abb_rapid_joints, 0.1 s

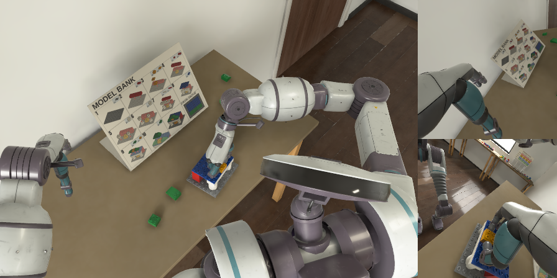R joints 116 29 -84 113 111 -70 -50, 518 98 75, 0 0 -100, -65 76 0, 16, tips 24 33 133, 26 82 135, 9 56 79. L joints 111 108 -48 122 98 -75 18, 498 552 332, 0 1 -100, -100 0 0, 119, tips 22 14 152, 30 -130 154, 6 -130 154. Torso joints 288. Base. Camera -93 308 1240, 53 -15 -84, -28 -96 0
T_ROB_R: MoveAbsJ [116.1,28.7,-83.9,113.5,110.5,-69.7,-50.0], vmax, fine, tool0;
T_ROB_R: g_MoveTo 15.9;
T_ROB_R: Set_thumb [24.3,32.7,132.7];
T_ROB_R: Set_index [25.9,82.4,134.7];
T_ROB_R: Set_middle [8.6,55.6,78.7];
T_ROB_L: MoveAbsJ [110.9,108.3,-48.3,122.1,97.5,-75.2,18.4], vmax, fine, tool0;
T_ROB_L: g_MoveTo 119.0;
T_ROB_L: Set_thumb [21.5,13.5,151.9];
T_ROB_L: Set_index [29.9,-129.7,153.6];
T_ROB_L: Set_middle [5.8,-130.2,154.5];
Set_torso [288.1];
Set_base [0.0,0.0,0.0];

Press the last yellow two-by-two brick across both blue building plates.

T_ROB_R: MoveAbsJ [116.3,28.7,-83.7,113.6,110.7,-69.9,-49.9], vmax, fine, tool0;
T_ROB_R: Set_thumb [24.4,32.3,132.7];
T_ROB_R: Set_index [26.0,81.4,134.1];
T_ROB_R: Set_middle [8.6,55.6,78.6];
